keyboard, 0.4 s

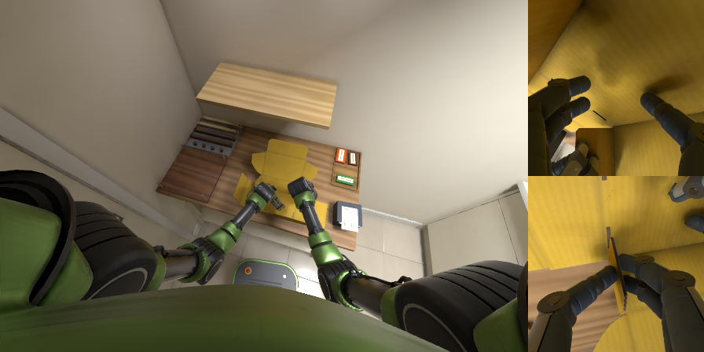R 181 914 388, -13 94 33, -96 -20 20, 0, tips 0 -6 145, 12 9 148, -12 9 146. L 75 952 372, 47 88 -7, -40 28 88, 49, tips 0 33 146, 12 -33 146, -12 -33 146. Base. Head 8 61. Camera 982, 0 87 49, 100 0 0

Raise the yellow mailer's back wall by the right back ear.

R> a3 f26 s15 k5 j1 L> z22
